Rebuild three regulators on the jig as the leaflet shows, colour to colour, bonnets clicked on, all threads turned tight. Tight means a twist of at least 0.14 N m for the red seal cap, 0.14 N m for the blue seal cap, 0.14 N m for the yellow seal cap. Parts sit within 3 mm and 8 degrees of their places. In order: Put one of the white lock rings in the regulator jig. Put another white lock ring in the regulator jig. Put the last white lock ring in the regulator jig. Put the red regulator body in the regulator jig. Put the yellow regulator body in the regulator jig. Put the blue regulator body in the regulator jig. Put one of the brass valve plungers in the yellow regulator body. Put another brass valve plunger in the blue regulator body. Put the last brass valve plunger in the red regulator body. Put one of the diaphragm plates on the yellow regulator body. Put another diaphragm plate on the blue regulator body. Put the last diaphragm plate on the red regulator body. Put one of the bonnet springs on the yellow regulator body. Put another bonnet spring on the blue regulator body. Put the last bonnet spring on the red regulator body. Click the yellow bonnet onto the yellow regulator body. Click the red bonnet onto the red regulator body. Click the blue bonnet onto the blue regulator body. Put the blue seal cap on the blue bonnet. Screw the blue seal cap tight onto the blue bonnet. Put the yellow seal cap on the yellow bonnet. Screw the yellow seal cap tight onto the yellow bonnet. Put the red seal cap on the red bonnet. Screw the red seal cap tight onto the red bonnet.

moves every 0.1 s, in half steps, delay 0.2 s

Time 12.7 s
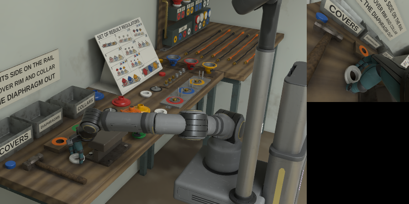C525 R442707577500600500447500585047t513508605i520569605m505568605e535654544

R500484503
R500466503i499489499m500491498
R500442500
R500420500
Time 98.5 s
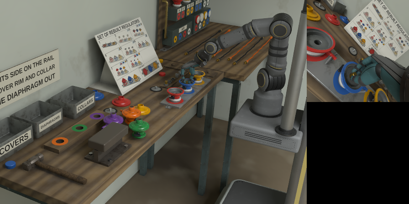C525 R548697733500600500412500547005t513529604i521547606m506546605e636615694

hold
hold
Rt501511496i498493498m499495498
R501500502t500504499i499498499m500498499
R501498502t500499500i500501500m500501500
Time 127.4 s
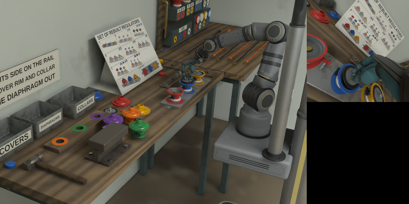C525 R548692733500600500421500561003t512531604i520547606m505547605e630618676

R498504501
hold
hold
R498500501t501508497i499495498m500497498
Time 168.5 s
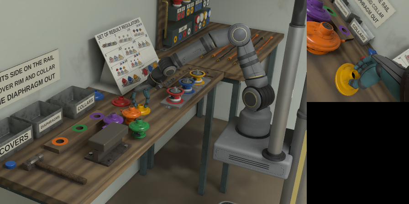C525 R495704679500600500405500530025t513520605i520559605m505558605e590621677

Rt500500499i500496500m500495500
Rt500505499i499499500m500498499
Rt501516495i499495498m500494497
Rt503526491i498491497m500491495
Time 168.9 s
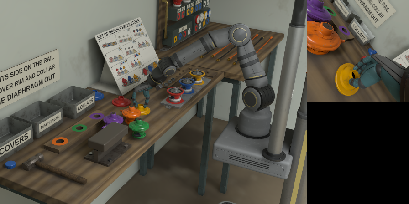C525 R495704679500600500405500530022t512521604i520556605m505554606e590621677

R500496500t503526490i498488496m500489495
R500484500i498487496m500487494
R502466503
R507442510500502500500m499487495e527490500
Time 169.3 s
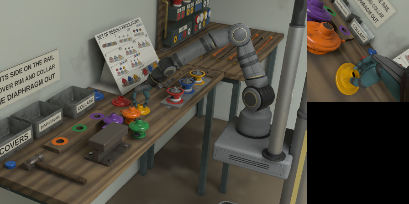C525 R495703679500600500405500530019t513524604i520556605m505555605e590621677

R513422518500504500500
R527410535500506500500
R543410553500508500500
R560428573500508500500
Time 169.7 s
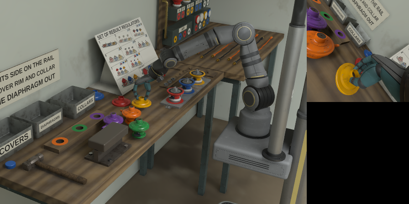C525 R497691682500600500405500532018t513524604i520556605m504555605e597619675

R569450586500510500500
R575474594500510500500
R579490596499512498500
R580498598499512498500
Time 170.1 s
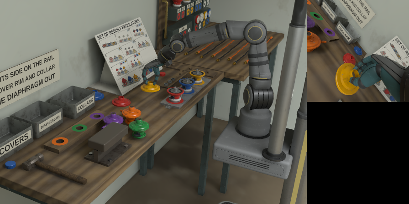C525 R508681695500600500407500538018t513524604i520556605m504554605e606615665

R580500598500514500500
R580498598500514500500t501524491
R580498598500514500500
R580498598500512500500
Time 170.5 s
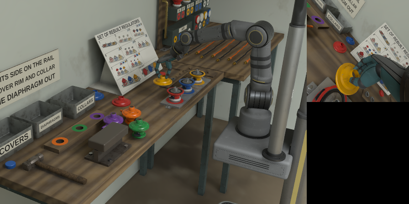C525 R522681712500600500411500545018t513524604i520556605m504554605e607614657

R580500598502512499500
R580500598502512499500
R580500598500512497500
R580500598499512498500
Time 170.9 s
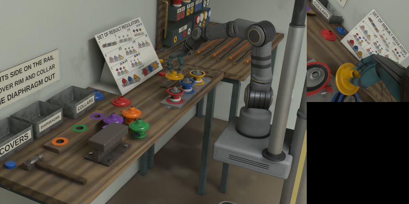C525 R538681732500600500415500552018t513524604i520556605m504555605e608614660

R578500599500512500500
R579502596500512500500
R577502593500510500500
R568502584502508499500
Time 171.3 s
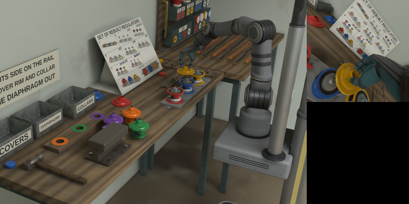C525 R551681747500600499418500557018t513524604i520556605m504555605e611615668

R557504572502506499500e525512549
R539506551
R526506533
R512504516
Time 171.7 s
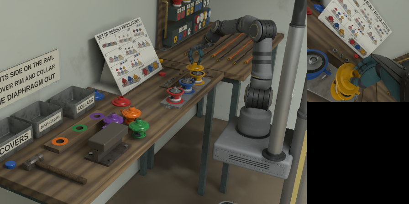C525 R562682760500600500421501561018t513524604i520556605m504555605e615617677

R505502506
hold
hold
hold
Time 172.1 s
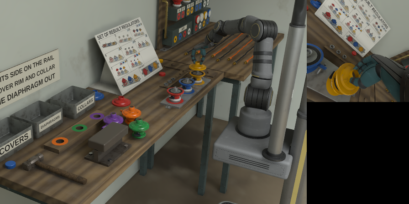C525 R563682762500600500421500561018t513524604i520556605m504555605e616617678

hold
hold
R497500500
hold
hold
Rt501524491
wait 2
R500512500
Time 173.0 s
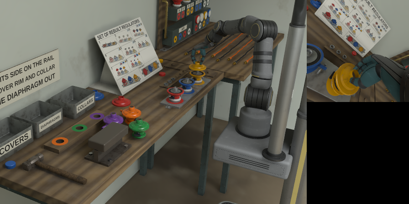C525 R563682762500600500421500561018t512524604i520556605m504555605e615617678

R503526500
R503534500500500503500
R503532500
R500524500
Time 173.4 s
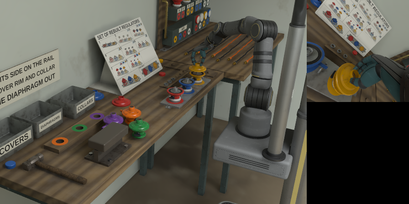C525 R563686762500600500421500561018t512524604i520556605m504555605e616617679

R500520500
R500512500
R500508500
hold
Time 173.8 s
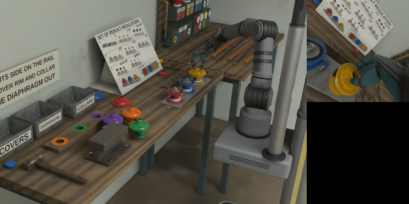C525 R564690762499600500421499561018t512524604i520556605m504555605e616618680

hold
hold
R498506501
R498512501
R500518500
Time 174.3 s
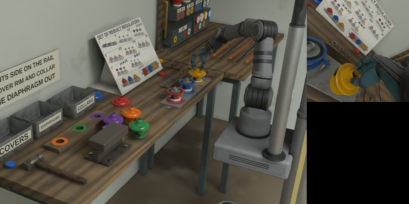C525 R563690762499600500421499561018t512524604i520555605m504554605e616618681

R500522500
R500524500
R500526500
Rt504525490m500489495
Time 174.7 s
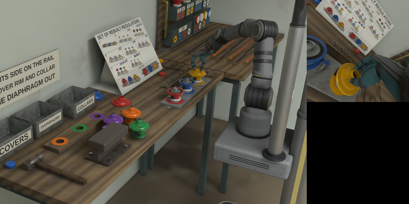C525 R563691762499600501421498561018t511524604i520555605m504554604e617618681

R500522500
R500514500
R500504500
R500496500
R500490500
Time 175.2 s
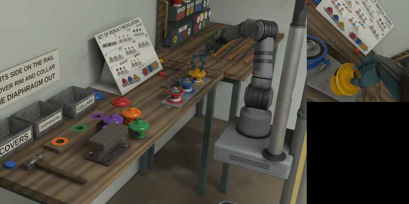C525 R563691762499600501421499561018t511524604i520555605m504554604e617618681

R500486500
R498484501
hold
hold
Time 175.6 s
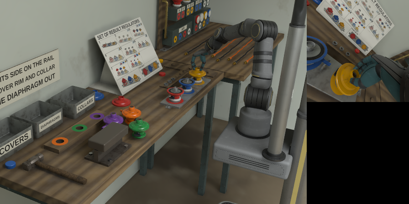C525 R564690762499600500421499561018t512524604i520555605m504554604e616618680

R500496500
hold
hold
hold
R500506500
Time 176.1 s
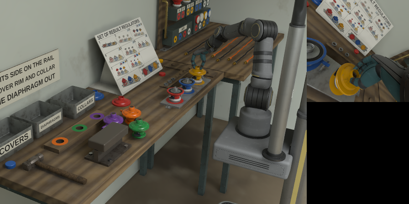C525 R563689762499600500421499561018t512524604i520555605m504554604e616618680

R500510500
R500512500
R498508501
hold
R500502500
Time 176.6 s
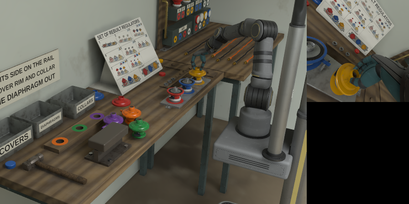C525 R564691762499600500421499561018t512524604i520555605m504554604e616618681

hold
hold
hold
R498500501t502519494i499491498m500491497
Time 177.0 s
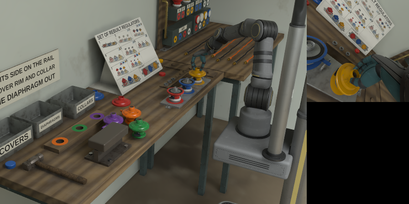C525 R564691762499600500421499561018t512524604i520555605m504554604e616618681

Rt500507498i500497499m500497499
R498498501t500499500i500501500m500501500
R500496500t500499500
R498484501t500499500i500502500m500502500
R497468502t500499500i500502500m500502500
R493446507t500494500i500506500m500506500
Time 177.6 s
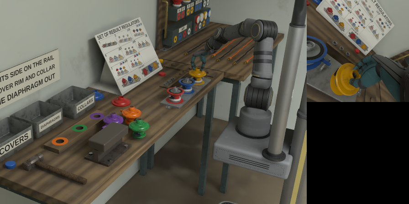C525 R564690762499600500421499561023t512521604i520557605m504556605e616618680

R486436518499502498500t501491500i500508500m501508500
R471448538i500506500
R458476555t501496500
R460512554
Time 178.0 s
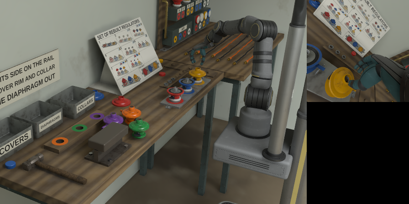C525 R561680764500600500421500561037t512514604i520564605m505564605e615618681

R469532539m500501500
R485528521
R493514507
R498502501
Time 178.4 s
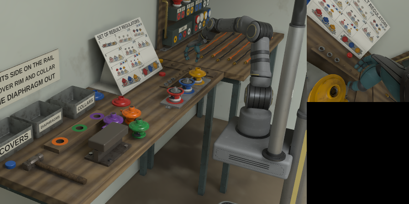C525 R556684772500600499421501561039t513513604i520565605m505565605e614623691

hold
hold
hold
B502504500
B505512500
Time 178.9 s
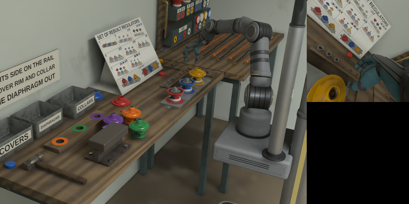C525 R556684772500600500421500562040t513513604i520565605m505565605e614623691

B509522500
B513531500
B516539500
B520547500
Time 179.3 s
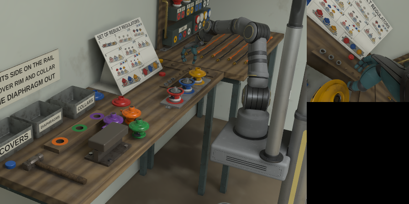C525 R550684767500600499421500562040t513513604i520565605m505565605e608623685

B522553500
B525559500
B526564500
B528567500
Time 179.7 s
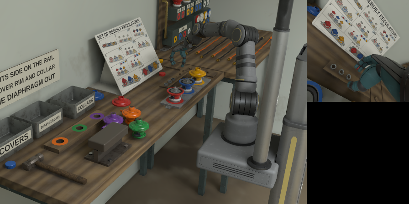C525 R533684753500600499421500562040t513513604i520565605m505565605e591623671

B529569500
B529570500
B529570500
B528568501
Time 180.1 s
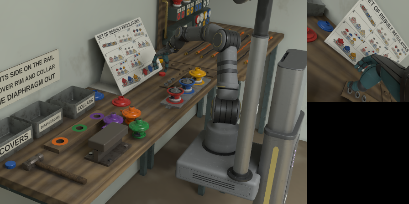C525 R511684733500600500421500562040t513513604i520565605m505565605e569623652

B527565501
B525561500
B523555500
B521549500
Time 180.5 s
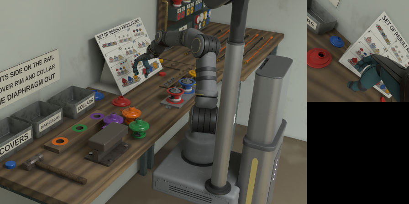C525 R489684714500600500421500561040t513513604i520565605m505565605e548623633

B518541500
B514533500
B510524500
B506516500
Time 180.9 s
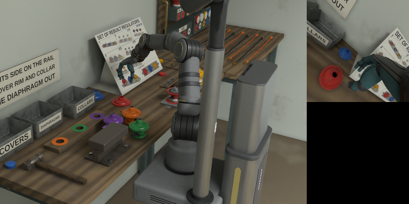C525 R475684702500600500421500561040t513513604i520565605m505565605e534623621

hold
hold
hold
hold
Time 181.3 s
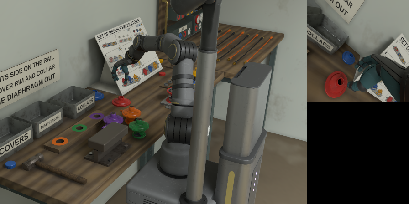C525 R472684699500600500421500561040t513513604i520565605m505565605e531623618

hold
R500514497
R502528496
R502546496
R502556496
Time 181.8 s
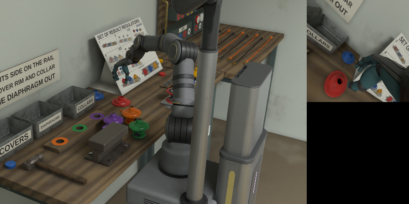C525 R472685699500600500421500561040t513513604i520565605m505565605e531623618

R502564499
R500566500
R500558500
R500548500
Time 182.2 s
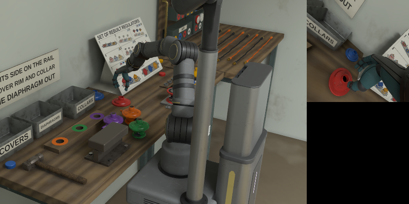C525 R473695698500600499421500561040t513513604i520565605m505565605e531624620

R500532500
R500520500
R497510500
hold
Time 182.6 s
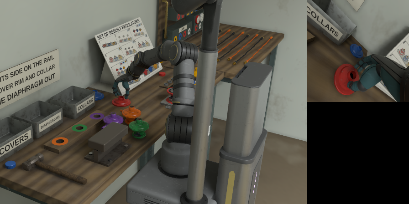C525 R473703698500600500421500562040t513513604i520565605m505565605e532626623

hold
hold
Rt500503500i500498500m500498500
Rt500505500i500495500m500496500
hold
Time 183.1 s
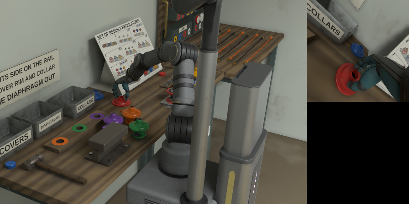C525 R473704698500600500421500561039t513513604i520565605m505565605e532626623

Rt500504500i500495500m500496500
R500500500t500504500i500496500m500496500
Ri500496500
Rt500503500i500496500m500496500
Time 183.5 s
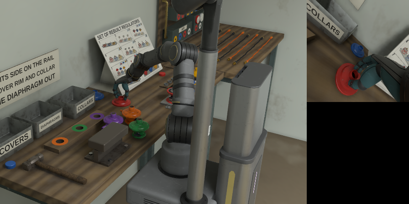C525 R473704698500600500421500561028t513519604i520559605m505560605e532626623

Rt500504500i500496500m500496500
Ri500496500
Rt500499500i499500500m500496501
hold
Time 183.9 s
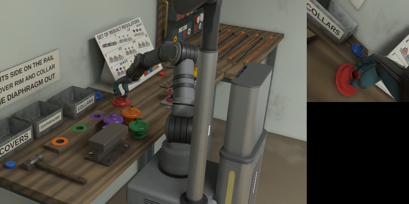C525 R473704698500600500421500561022t513521605i521556605m505556605e532626623

Rt500505499i499497499m500499499
Rt501516496i499492498m500496497
Rt501518495i499492498
R500496500t502518495i499491498m500494498
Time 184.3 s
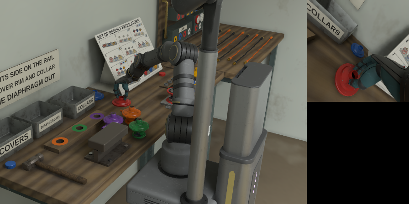C525 R473704698500600500421500561020t513522604i520555605m505554604e532626623

R500482500t502518494i499490497m500493497
R504464502t502518495m500492497
R522444504502502499500t502517495i498489497
R549434507500504500500
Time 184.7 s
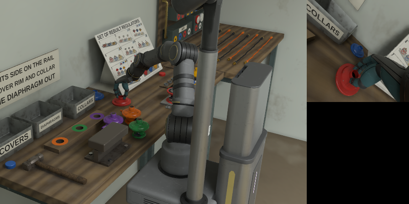C525 R473700698500600500421500561019t512523604i521555605m505555605e532625622

R583436509500506500500
R607448512500508500500t503520493i498488496m500491496
R621456514500510500500t503523492i498487495m500490496
R625460514500512500500t504525491i498485495m499489496
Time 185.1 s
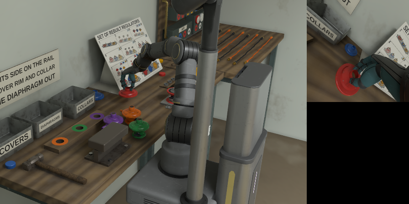C525 R485691700500600500423500564019t512523604i520555606m505555605e535622616

R626460515500512500500i498486495m499489495
R626462515499512498500t504525490
R626464515499510498500
R624468515499510498500
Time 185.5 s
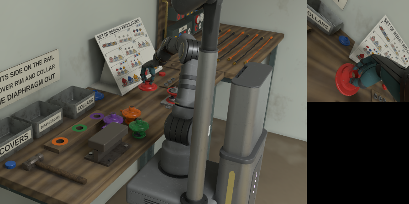C525 R507684702500600500428500569018t513523604i521554605m505554604e540620611

R613480513500508500500
R596494510500506500500
R565508508500504500500
R536516506
